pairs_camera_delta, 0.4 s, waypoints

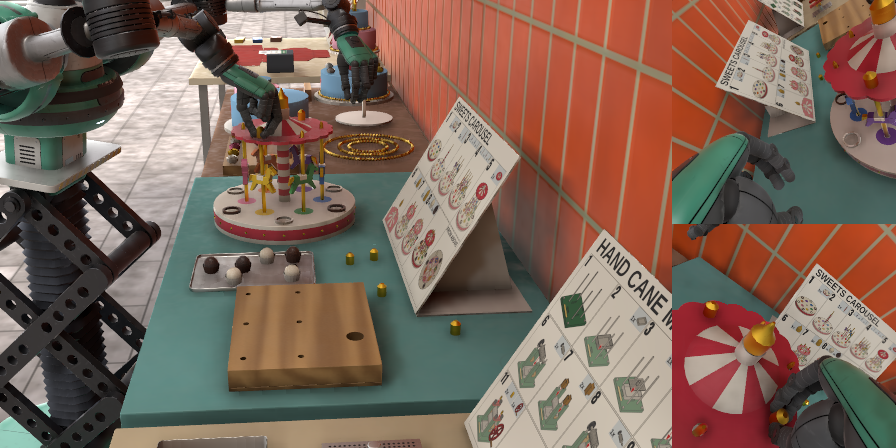R -150 -183 1554, 1 93 37, 100 0 -4, 6, tips 15 36 124, 24 57 125, 6 56 124, -10 43 56, -22 42 50. L 37 -294 1813, 0 93 37, -48 -32 82, 25, tips 15 -27 124, 24 -67 125, 6 -67 125, -10 -40 66, -21 -39 60. Base. Camera 573, -1 -93 -37

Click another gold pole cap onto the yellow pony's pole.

R: position x=+0 y=+0 z=+0 rotation rx=-0.1 ry=-0.2 rz=+0.4 grip=-6 thumb thumb_x=+3 thumb_y=+23 thumb_z=-9 index index_x=-3 index_y=-14 index_z=-6 middle middle_x=-1 middle_y=-10 middle_z=-5 ring ring_x=+0 ring_y=+0 ring_z=+0 little little_x=+0 little_y=-1 little_z=+1 | L: position x=+1 y=+1 z=+0 rotation rx=+0.0 ry=+0.0 rz=+0.1 thumb thumb_x=+0 thumb_y=+0 thumb_z=+0 index index_x=+0 index_y=+0 index_z=+0 middle middle_x=+0 middle_y=+0 middle_z=+0 ring ring_x=+0 ring_y=+0 ring_z=+0 little little_x=+0 little_y=+0 little_z=+0
